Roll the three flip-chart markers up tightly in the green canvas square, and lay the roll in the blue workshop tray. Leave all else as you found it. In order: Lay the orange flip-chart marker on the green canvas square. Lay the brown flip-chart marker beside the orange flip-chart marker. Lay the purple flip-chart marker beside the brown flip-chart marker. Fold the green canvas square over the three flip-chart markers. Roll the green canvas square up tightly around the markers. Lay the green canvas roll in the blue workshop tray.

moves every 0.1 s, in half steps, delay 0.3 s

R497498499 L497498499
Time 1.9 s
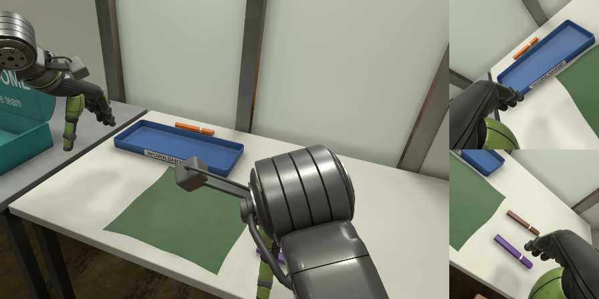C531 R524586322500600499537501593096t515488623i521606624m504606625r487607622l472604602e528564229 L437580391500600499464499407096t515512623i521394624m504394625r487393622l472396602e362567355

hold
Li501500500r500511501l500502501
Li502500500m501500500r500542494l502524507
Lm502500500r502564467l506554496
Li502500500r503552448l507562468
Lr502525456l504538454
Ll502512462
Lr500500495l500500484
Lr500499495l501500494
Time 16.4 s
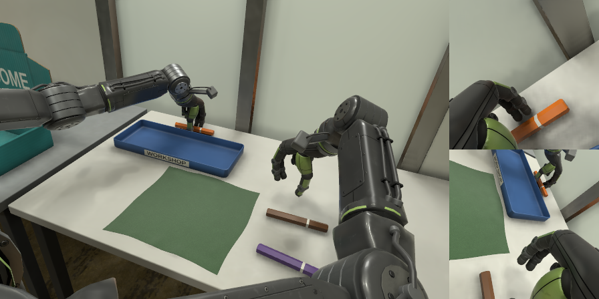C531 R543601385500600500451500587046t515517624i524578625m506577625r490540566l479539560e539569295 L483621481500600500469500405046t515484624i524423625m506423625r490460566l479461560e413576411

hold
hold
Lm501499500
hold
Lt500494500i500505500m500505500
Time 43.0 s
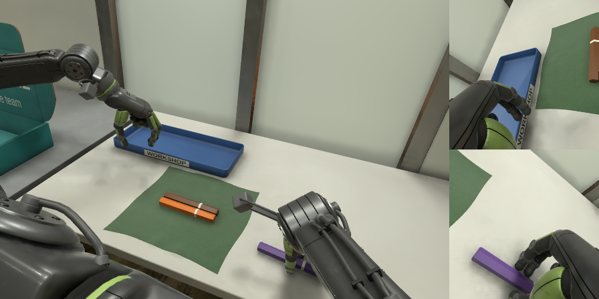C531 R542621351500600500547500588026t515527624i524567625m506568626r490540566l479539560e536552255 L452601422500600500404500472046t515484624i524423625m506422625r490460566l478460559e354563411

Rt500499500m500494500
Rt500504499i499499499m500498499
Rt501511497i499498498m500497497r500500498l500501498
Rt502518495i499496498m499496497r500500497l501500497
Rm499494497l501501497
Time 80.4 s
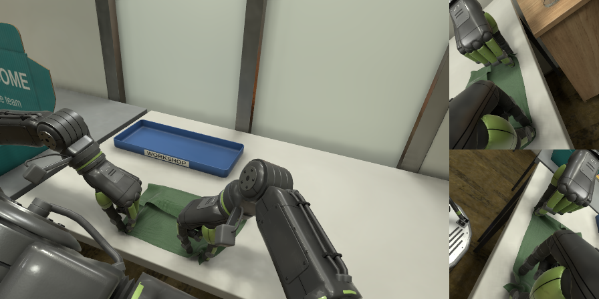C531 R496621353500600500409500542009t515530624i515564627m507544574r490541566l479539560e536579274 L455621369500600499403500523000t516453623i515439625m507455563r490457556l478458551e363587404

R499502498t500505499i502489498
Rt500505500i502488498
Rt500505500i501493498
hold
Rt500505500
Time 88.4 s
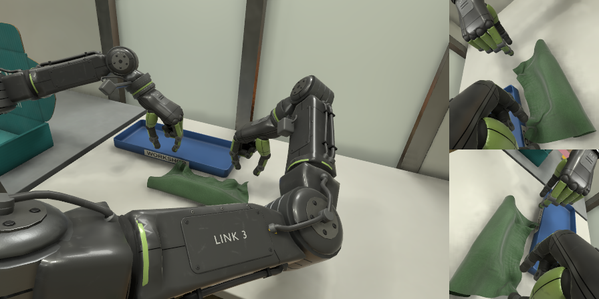C531 R521603400499600500409499542017t515524624i515569626m506544574r490541566l479539559e529572323 L470603421500600499403501523017t515476624i515430625m507456574r490460566l479461560e377570409

Rt500479502i501522501m499513534
Rt500469499i504527499m498544547
Rt500472497i507524497m500558538
Ri506515497m501544517
Ri504507498m502525502
Rm501510499
Ri501501500
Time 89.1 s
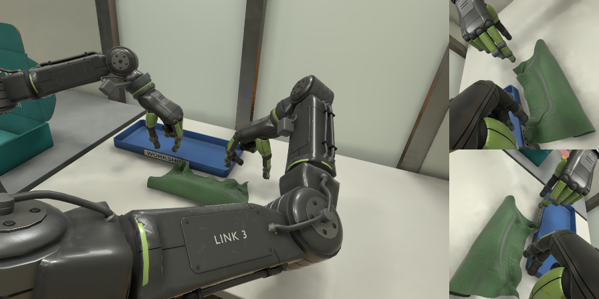C531 R521603400499600500409499542079t515495625i519598626m505580623r490541566l479539559e529572323 L470603421500600499403501523017t515476624i515430625m507456574r490460566l479461560e377570409

R490498498500512500500t500511501i501491501m500489500 L472496491502488499500
R476500496500534500500m500488500 L424494480502468499500
R463500493500550500500t500507501m500495500 L387492471500452500500
R456498492500556500500t500502500i500498500m501500500 L376490466500448500500
R458498491500558500500t500505501i500496501m500497500r500500499 L376490466500446500500
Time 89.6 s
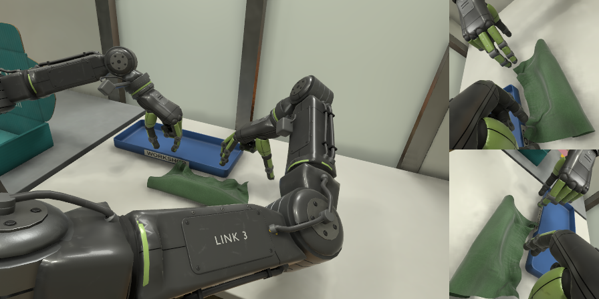C531 R520603400499600500411499545096t515490624i524604625m506603625r490541566l479539559e529573322 L468603420500600499402501520017t515476624i515430625m507456574r490460566l479461560e374571410

R461502492500558500500t500503500i500497500m500497500r500499500 L378492467499446503500
R462502494501556502500t500503500i500497500 L402494475499456503500
R460502495501556502500t500499500i500500499 L452496487500478500500
R462502494501558502500t500499500i500501500 L488498497
R462504494499558503500r500501500 L500500500499500503500
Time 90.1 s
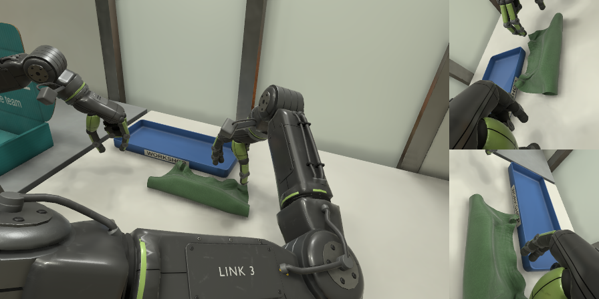C531 R510604398501600500445501583077t515501625i524593626m506594625r490540566l479539559e533579310 L436601411500600500404501472017t515476624i515430625m507456574r490460566l479461560e339571406

R462502494498558501500
R461500492500558500500
R459500493500558500500
R462502494498558501500
R469500495500546500500
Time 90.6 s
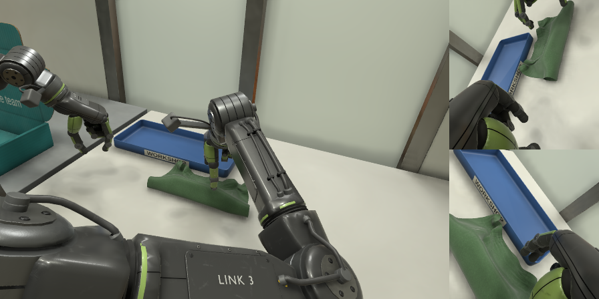C531 R500605397500600500495500600078t515500625i524594625m506594625r490540566l479539559e531582308 L430601410500600500407500463017t515476624i515430625m507456574r490460566l479461560e333570404

R483498497500524500500
hold
hold
hold
hold
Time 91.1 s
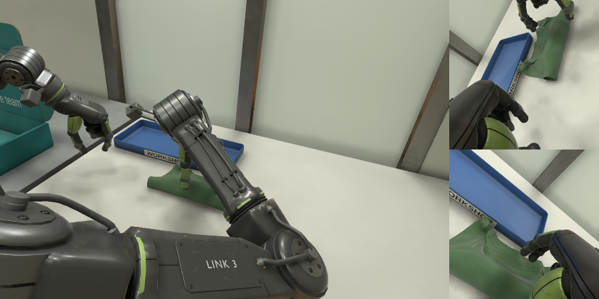C531 R491605396500600500538500593078t515500625i524594625m506594625r490540566l479539559e526586317 L429601410500600500407500463017t515476624i515430625m507456574r490460566l479461560e333570404

R501500497 L501498497
R504500498
hold
hold
hold
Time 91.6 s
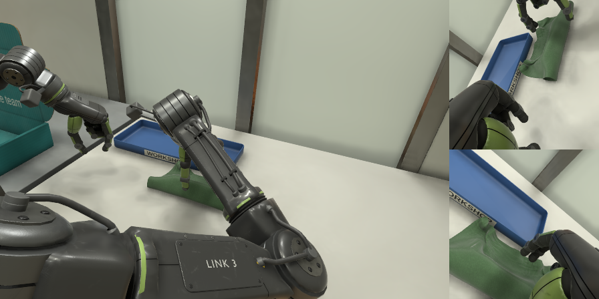C531 R491606396500600500538500593078t515500625i524594625m506594625r490540566l479539559e526586317 L430601410500600500407500463017t515476624i515430625m507456574r490460566l479461560e333570404

R502516510500498500500
R508534521
R506544517501498502500
R503546507503498501500
R500540500e500510487 L501498497
R499528498e500506491
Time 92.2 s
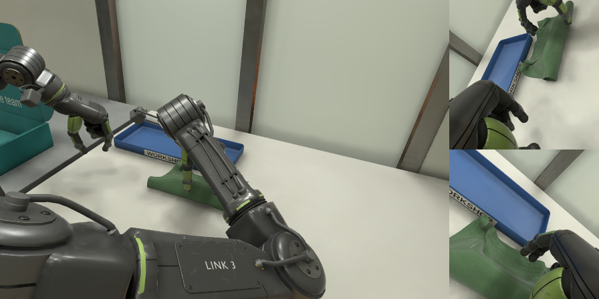C531 R492610398500600499537501593078t515500625i524594625m506594625r490540566l479539559e525588317 L430601410500600500407500463017t515476624i515430625m507456574r490460566l479461560e334570404

R502514499
R499504498
R499498498
hold
R499498498 L499498498
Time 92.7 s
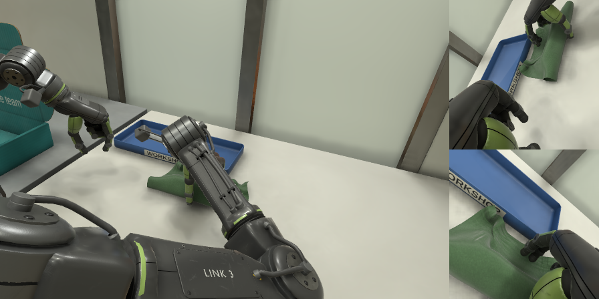C531 R493619399500600500536500593078t515500625i524594625m506594625r490540566l479539559e524591314 L430601410500600500407500463017t515476624i515430625m507456574r490460566l479461560e334571404

R499502498
R499508498
R500510500
R502510499
R499508498
R499498498
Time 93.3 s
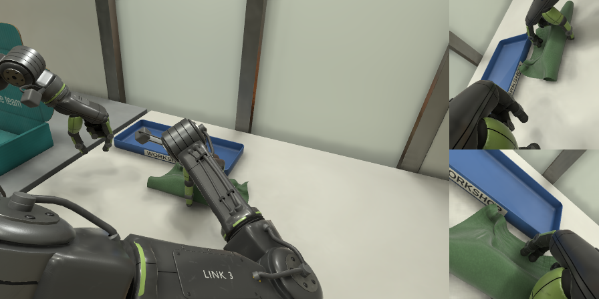C531 R493621399500600500536500593078t515500625i524594625m506594625r490540566l479539559e524591314 L430601410500600500407500463017t515476624i515430625m507456574r490460566l479461560e334571404

hold
hold
hold
hold
hold
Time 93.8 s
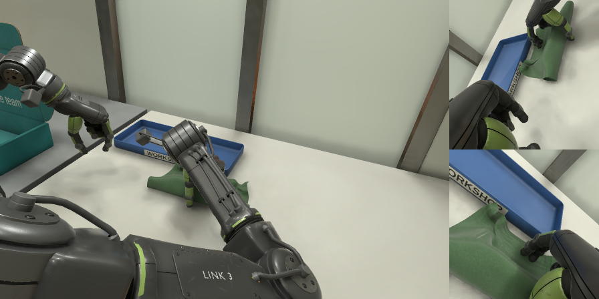C531 R493621400500600500536500593078t515500625i524594625m506593625r490540566l479539559e524592313 L430601410500600500407500463017t515476624i515430625m507456574r490460566l479461560e334571404

Rt500501500i500497500m500498500
R499496498497500499500t500510500i500488500m500488500
Ri500488500
Rt500510500i500488500m500488500
R501498497t500509500i500488500m500488500
Rt500509500i500488500m500488500
Rt500509500i500495500m500495500
Rt500510500i500495500m500495500
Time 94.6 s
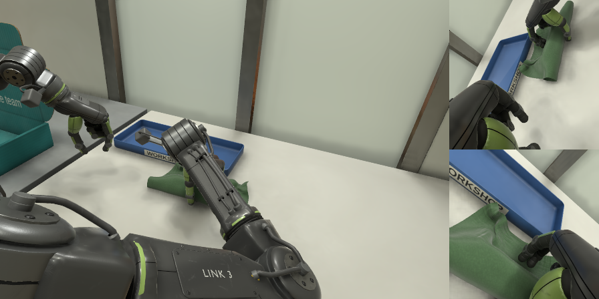C531 R493621399500600499536501593057t515509625i524581625m506582625r490540566l479539559e524591314 L430601410500600500407500463017t515476624i515430625m507456574r490460566l479461560e334571404

Rt500502499m500497499
Rt501508498i499493499m500492498r500500498l500500498
Rt501515497i499489498m500489497r500500497
Rl501500497
Rr500500497
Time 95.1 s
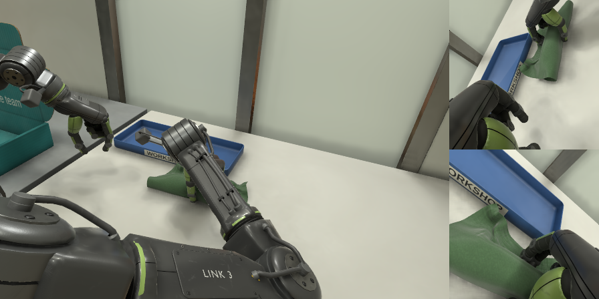C531 R493621399500600499536501593039t515518625i524572626m506572626r490540566l479539559e524591314 L430601410500600500407500463017t515476624i515430625m507456574r490460566l479461560e334571404

Rt501514497i499492498m499493498r500500497l501500498
Rt500506499i499495499m500496500l500500498
Rt500502500i500497500m500497501r500500497l500500498
Rt500500501i500498501m500499501l500500498
Rm500498500r499501498l500501498
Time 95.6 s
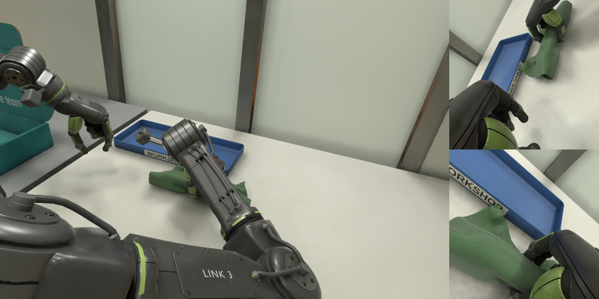C531 R493621399500600499536501593018t516529623i523562624m506563623r491540562l479539556e524591314 L430601410500600500407500463017t515476624i515430625m507456574r490460566l479461560e334571404

Ri500498500l500501499
Rt500501500m500498500r499501500l500501501
Rt500501500i500497500r500500502l500500502
Ri500498500r500500503l500499503
Rt500502500i500497500m500498500
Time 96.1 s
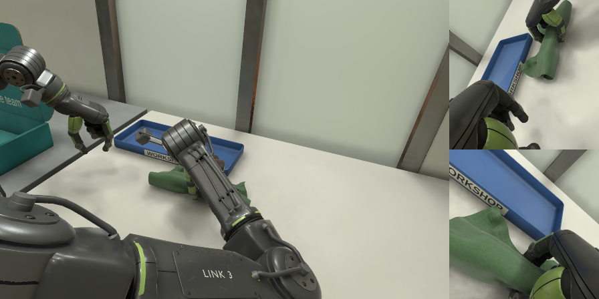C531 R493621399500600499536501593019t515527624i523562625m506561625r490541559l479540553e524591314 L430601410500600500407500463017t515476624i515430625m507456574r490460566l479461560e334571404

Rt501508499i499495499m500496499l501500501
R499494498t501509498i499494498r500501498l501501498
R499484498m500496498
R499468498t500507499m500496499r500500497
R499444498r500501497l500500498
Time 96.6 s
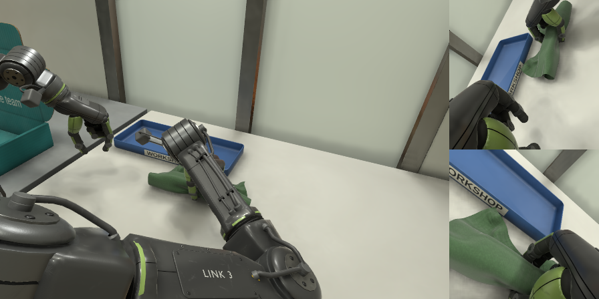C531 R493621399500600499536501593019t515526624i524561626m506560625r490541562l478540556e524591314 L430601410500600500407500463017t515476624i515430625m507456574r490460566l479461560e334571404

R494426501t501509498
R475434518t501509498l500501498
R455454537t501507499i500496500l500501500
R443476547500500500500t500505499i500497499m499498499r500500501l500500501
R436490552t500504499i500497499r500499502l500499502
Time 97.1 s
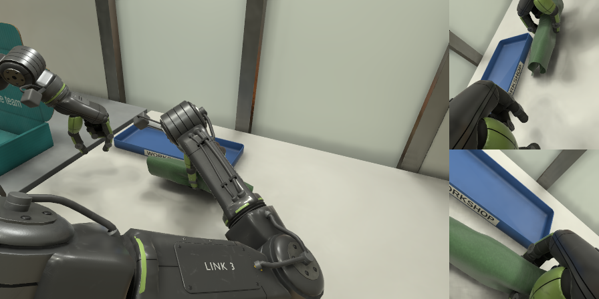C531 R493610400500600499536500593018t515526624i524559625m507559625r490542558l479541553e525588318 L430601410500600500407500463017t515476624i515430625m507456574r490460566l479461560e334571404

R433498554r500499503l501499502
R433500554i499497500r500499503l501499502e450490559
R433500554503498501500t500506499l501499502
R439498549t501508499i499495499m500497499r499500500l500500501
R463496529t501507499i499495499r500501499l500500499
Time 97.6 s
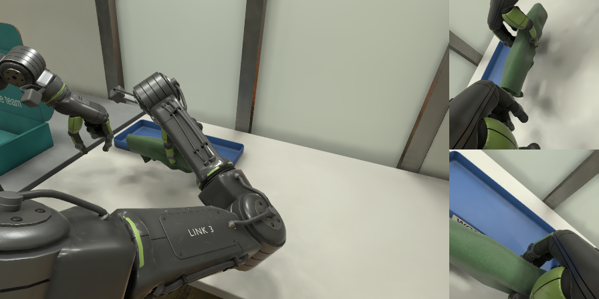C531 R477604413500600499536501593018t515526624i524559625m506559625r490541559l478541554e513585335 L430601410500600500407500463017t515476624i515430625m507456574r490460566l479461560e334571404

Rt501505499
R501498497i499496499m500498500
Rt500504500i500496499r500499501l500500501
Ri500497499m500499500r500499502l500500502
Rt500504500
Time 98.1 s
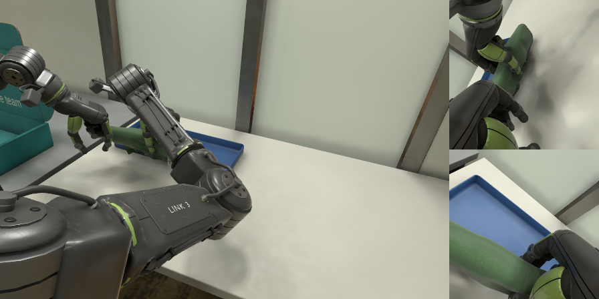C531 R465604423500600500536500593019t515526624i524560626m506559625r490542560l479540555e503583345 L429601410500600500407500463017t515476624i515430625m507456574r490460566l479461560e334571404

Rr500500502l501500502
hold
hold
Rr500500501
Rl500499501
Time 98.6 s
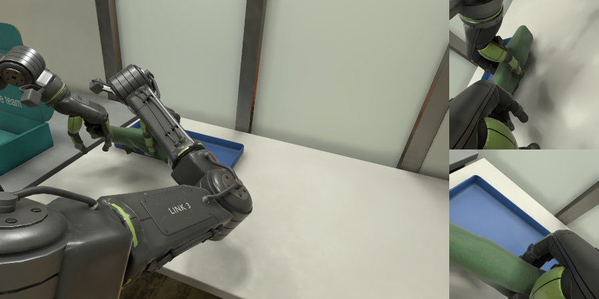C531 R465605423500600500536500593019t514525625i524560626m506559625r490541562l478540556e503583345 L430601410500600500407500463017t515476624i515430625m507456574r490460566l479461560e334571404

hold
hold
hold
R510500522500502500500r500500501
R521502545500506500500
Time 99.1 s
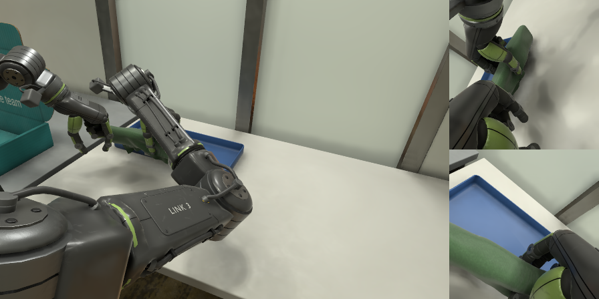C531 R465605423500600500536500593019t514525625i524560626m506559625r490541564l479539558e503583345 L430601410500600500407500463017t515476624i515430625m507456574r490460566l479461560e334571404

R523502553500506500500
R522504552500506500500
R520514543
R516524534502502499500
R513530527
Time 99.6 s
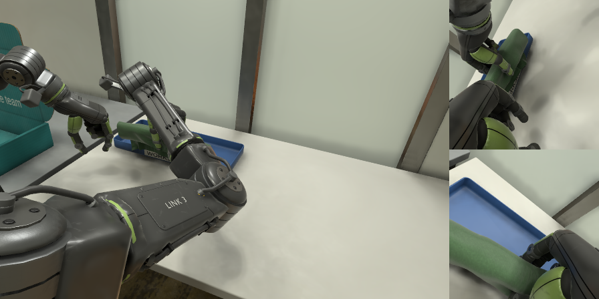C531 R468605431500600500538500592019t514525625i524560626m506559625r490541565l479539558e500581348 L430601410500600500407500463017t515476624i515430625m507456574r490460566l479461560e334571404

R510532522
R509528518
R509524518
R509520518
R508518516
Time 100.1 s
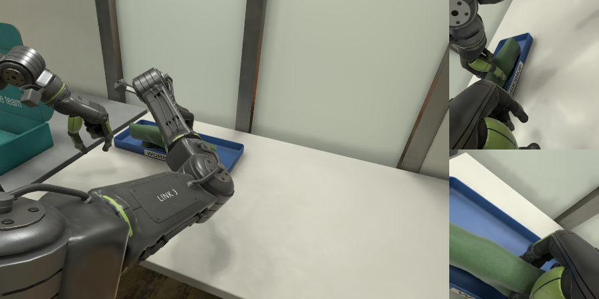C531 R472613441500600500540500591019t514525625i524560626m506559626r490541565l479539558e496580351 L430601410500600500407500463017t515476624i515430625m507456574r490460566l479461560e334571404

R506514513
R504510509
R504504505
hold
hold
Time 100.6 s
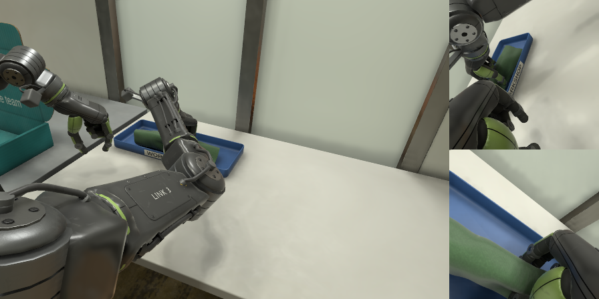C531 R474619446500600500540500592019t514525625i524560626m506558625r490541565l479539558e492580353 L430601410500600500407500463017t515476624i515430625m507456574r490460566l479461560e334571404

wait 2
R502498499t501503499i499499499m500501500
R504496503t501497500i500507501m501510501l500500501
R502496504t501491500i500517500m500519501r500499501
R502496504t500488500i500519500m500520500l500500501
R502494504
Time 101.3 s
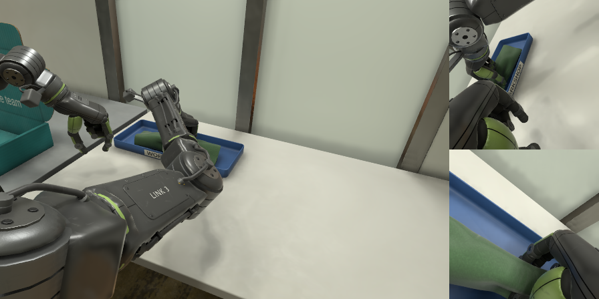C531 R475620447500600500540500592019t514525625i524560626m506559625r490541565l479539558e491580353 L430601410500600500407500463017t515476624i515430625m507456574r490460566l479461560e334571404

R504494503
R504494503
R504496503
R502496504
R502496504
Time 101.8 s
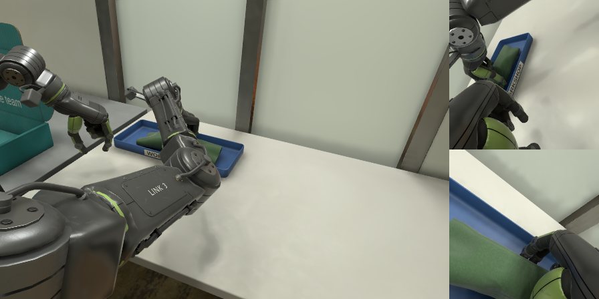C531 R475619449500600500540500592052t515514625i524580626m506580626r490540566l479539559e490579354 L430601410500600500407500463017t515476624i515430625m507456574r490460566l479461560e334571404

R502494504e500486504
R504492503e503482505
R504490500e504482505
R502486499e504484505
R501476497
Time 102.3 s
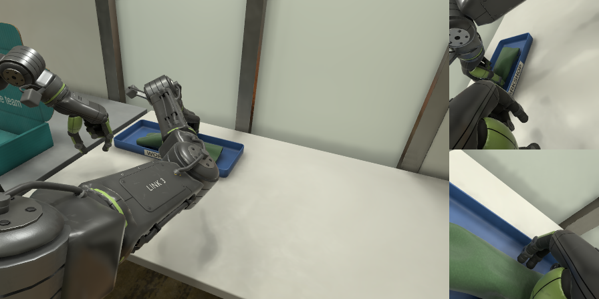C531 R476618451500600500540500592052t515513625i524580626m506581626r490540566l479539559e489577355 L430601410500600500407500463017t515476624i515430625m507456574r490460566l479461560e334571404

R500470496
R499466494
R500462491504500500500
R499452483515496495500
R499444470524492489500
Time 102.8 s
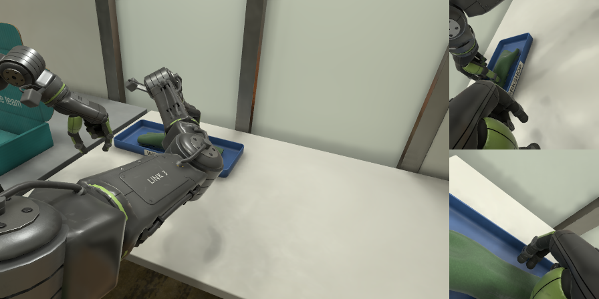C531 R476613451500600500540500591052t515513625i524580626m506581626r490540566l479539559e491573356 L430601410500600500407500463017t515476624i515430625m507456574r490460566l479461560e334571404

R509452438518492491500
R519462409
R526470395e574510441
R527472392500500500500
R527474392
